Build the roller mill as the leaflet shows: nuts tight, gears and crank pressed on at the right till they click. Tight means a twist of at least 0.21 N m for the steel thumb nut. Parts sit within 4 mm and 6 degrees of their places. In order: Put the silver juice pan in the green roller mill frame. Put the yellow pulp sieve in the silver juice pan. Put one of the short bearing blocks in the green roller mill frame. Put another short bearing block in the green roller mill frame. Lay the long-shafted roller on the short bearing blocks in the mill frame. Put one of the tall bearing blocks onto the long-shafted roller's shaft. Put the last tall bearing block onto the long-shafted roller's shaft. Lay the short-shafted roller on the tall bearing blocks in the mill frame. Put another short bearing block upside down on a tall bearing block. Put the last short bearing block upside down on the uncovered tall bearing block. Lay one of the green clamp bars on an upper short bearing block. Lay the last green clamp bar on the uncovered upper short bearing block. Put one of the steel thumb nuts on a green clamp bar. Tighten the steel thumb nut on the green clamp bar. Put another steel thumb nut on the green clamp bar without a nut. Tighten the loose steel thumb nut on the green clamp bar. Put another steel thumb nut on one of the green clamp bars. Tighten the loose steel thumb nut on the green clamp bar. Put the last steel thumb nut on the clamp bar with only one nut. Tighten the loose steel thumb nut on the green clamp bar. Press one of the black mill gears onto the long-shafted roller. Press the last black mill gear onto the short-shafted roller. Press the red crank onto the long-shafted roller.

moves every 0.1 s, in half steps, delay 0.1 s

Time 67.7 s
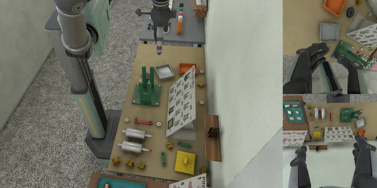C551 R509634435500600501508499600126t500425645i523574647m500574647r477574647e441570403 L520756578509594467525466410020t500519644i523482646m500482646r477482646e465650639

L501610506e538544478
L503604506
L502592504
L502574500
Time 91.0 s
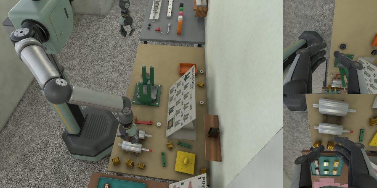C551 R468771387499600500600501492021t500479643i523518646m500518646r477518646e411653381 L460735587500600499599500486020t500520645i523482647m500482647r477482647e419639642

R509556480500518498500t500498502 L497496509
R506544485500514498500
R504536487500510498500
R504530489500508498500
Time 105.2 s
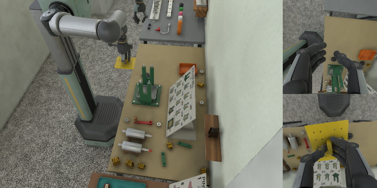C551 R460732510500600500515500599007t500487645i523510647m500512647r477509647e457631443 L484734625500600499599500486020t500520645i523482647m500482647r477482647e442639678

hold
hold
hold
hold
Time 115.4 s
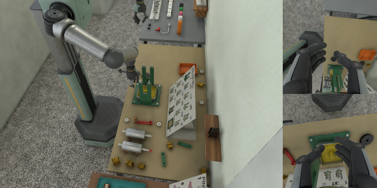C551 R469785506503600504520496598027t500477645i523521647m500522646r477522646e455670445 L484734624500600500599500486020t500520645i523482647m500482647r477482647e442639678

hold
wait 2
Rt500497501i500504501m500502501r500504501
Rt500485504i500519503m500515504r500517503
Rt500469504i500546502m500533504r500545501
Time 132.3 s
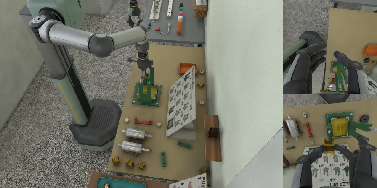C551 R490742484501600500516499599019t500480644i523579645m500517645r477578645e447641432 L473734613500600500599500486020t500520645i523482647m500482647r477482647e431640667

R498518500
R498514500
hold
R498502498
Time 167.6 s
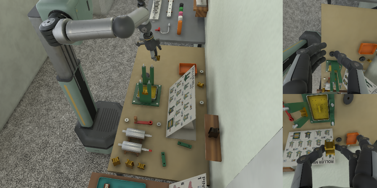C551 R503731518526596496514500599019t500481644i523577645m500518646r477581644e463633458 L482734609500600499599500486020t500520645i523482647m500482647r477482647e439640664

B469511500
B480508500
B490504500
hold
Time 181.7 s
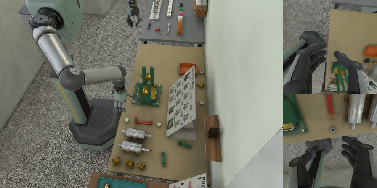C551 R456773444500600501477500403065t500458645i523540646m500540646r477540646e413659402 L472734615500600500599500486020t500520645i523482647m500482647r477482647e430639669

R525518385
R527518383
R525520385
R523522387
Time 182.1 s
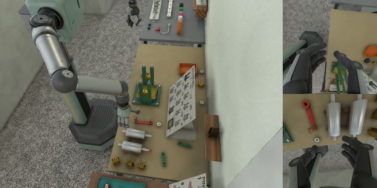C551 R462777419500600501477501403065t500458645i523541646m500540646r477541646e408659400 L472734615500600500599500486020t500520645i523482647m500482647r477482647e430639669

R521520398e509502505
R519520414
R516520431
R510524448
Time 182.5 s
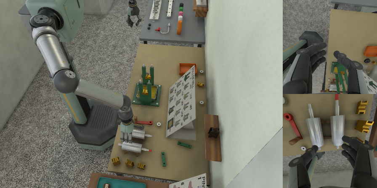C551 R466782399500600501477501403065t500458645i523541646m500540646r477541646e410661402 L472734615500600500599500486020t500520645i523482647m500482647r477482647e430640669

R507524465e518510513
R503526481
R503524491
R498522498498500500500
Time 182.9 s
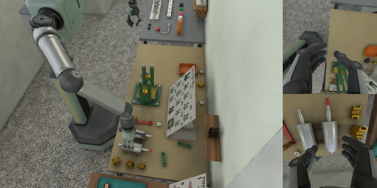C551 R468787394500600501477501403065t500458645i523541646m500540646r477541646e414664404 L472734615500600500599500486020t500520645i523482647m500482647r477482647e430640669

R498518498
R498518500
R498514502
hold
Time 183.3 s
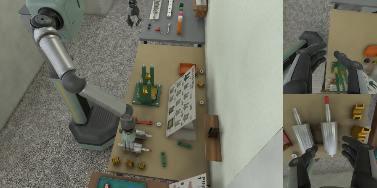C551 R468791394499600500477500403065t500458645i523541646m500540646r477541646e415667406 L472734615500600500599500486020t500520645i523482647m500482647r477482647e430640669

hold
hold
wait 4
R501516496
R503530493500498500500
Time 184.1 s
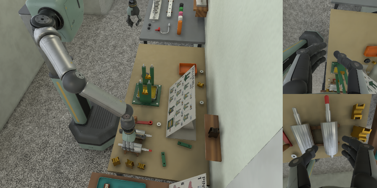C551 R468792393500600500477500403065t500458645i523541646m500540646r477541646e416668406 L472734615500600500599500486020t500520645i523482647m500482647r477482647e430640669

R501536496
R500536498
R498536500
R498536500
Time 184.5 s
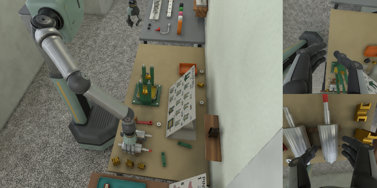C551 R468800393499600500478500403065t500458645i523541646m500540646r477541646e419674411 L472734615500600500599500486020t500520645i523482647m500482647r477482647e430640669

R498536502
R498532502
R498520500
R500506500500500498500
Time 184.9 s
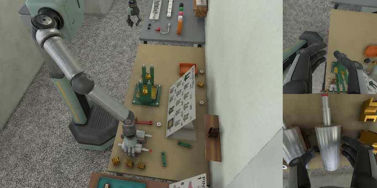C551 R468806393499600500478500403065t500458645i523541646m500540646r477541646e421679415 L472734615500600500599500486020t500520645i523482647m500482647r477482647e430640669

hold
hold
R498502500t500503500i500496500m500496500r500496500
Rt500507500i500493500m500493500r500493500
Rt500510500i500490500m500490500r500490500
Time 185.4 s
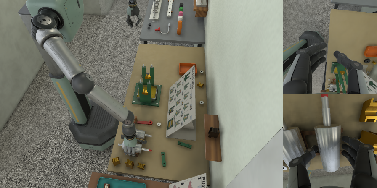C551 R468806393500600500478500403063t500459645i523539647m500539646r477539646e420679414 L472734615500600500599500486020t500520645i523482647m500482647r477482647e430640669

Rt500511500i500490500m500490500r500489500
Rt500508499i500496500m500496500r500496500
Rt500517496i500492499m500492499r500493499
Rt500528491i500487497m500487497r500487497
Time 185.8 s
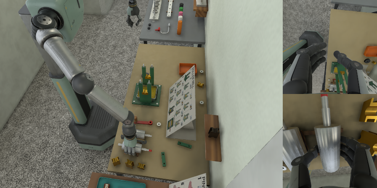C551 R468806393500600500478500403050t500465645i523532647m500532647r477532647e420679414 L472734615500600500599500486020t500520645i523482647m500482647r477482647e430640669

Rt500530489i500485496m500485496r500485496
Rt500531489i500482496m500482496r500482496
hold
hold
R498474500
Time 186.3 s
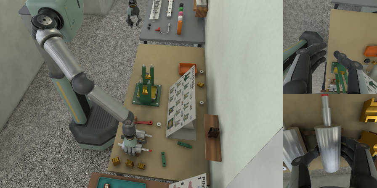C551 R468806393500600500478500403047t500467645i523532647m500532646r477532647e420679415 L472734615500600500599500486020t500520645i523482647m500482647r477482647e430640669

R499448504500502500500
R499424522499514496500
R495408549499524496500
R497406571501530494500
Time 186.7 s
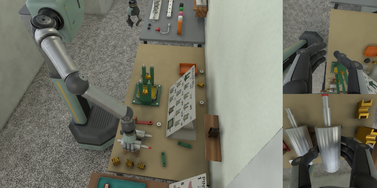C551 R468792398501600499469500405047t500467645i523532647m500532647r477532647e414668405 L472734614500600500599500486020t500520645i523482647m500482647r477482647e430640669

R497412585501536494500
R496422594501538494500
R498422595503536493500
R496424594503536493500
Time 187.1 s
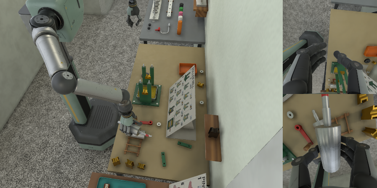C551 R467775417506600499444503417047t500467645i523532647m500532647r477532647e406659399 L472734615500600500599500486020t500520645i523482647m500482647r477482647e430640669

R494426596503536493500
R494428596503536493500
R494428596503536495500e519482507
R497426598505536495500e528480512
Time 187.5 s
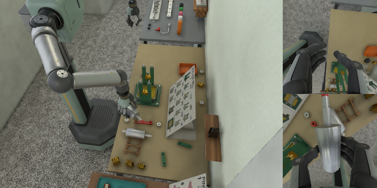C551 R467759438511599498424507435047t500467645i523532647m500532647r477532647e407656399 L472734615500600500599500486020t500520645i523482647m500482647r477482647e430640669

R498426595505536493500e535480517
R499428597505536493500e546476523
R503432597505536493500e557472532
R511438599505536493500e574456547
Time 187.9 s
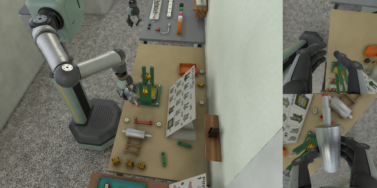C551 R467744459516599498410514458047t500467645i523532647m500532647r477532647e416651404 L472734615500600500599500486020t500520645i523482647m500482647r477482647e430640669

R522444602505536493500e587442564 Le502498498
R534456602505536495500e589438578
R546468600507536495500e582454585
R557484593507534493500e572478586
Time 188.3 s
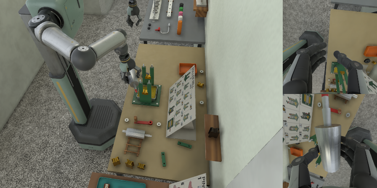C551 R475735481520598498403519485047t500467645i523532647m500532647r477532647e435640420 L472734615500600500599500486020t500520645i523482647m500482647r477482647e430639669

R561496584507532493500e561500582
R557502570507528493500e547508570
R547506556505524495500
R537510543505518495500
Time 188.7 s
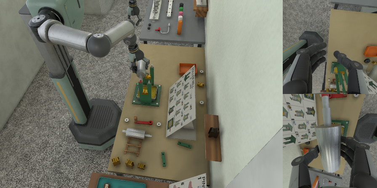C551 R488736497523597497403523507047t500467645i523532647m500532647r477532647e446641436 L472734615500600500599500486020t500520645i523482647m500482647r477482647e430639669

R527514532503514495500
R517516520501510496500
R508518511502506498500
R501518504
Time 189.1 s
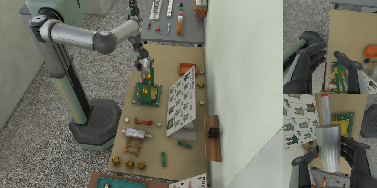C551 R493741502524597497404525516047t500467645i523532647m500532647r477532647e449645442 L472734615500600500599500486020t500520645i523482647m500482647r477482647e430639669

R498514500
R496512499
R496510499
Rt500529490i500482495m500482495
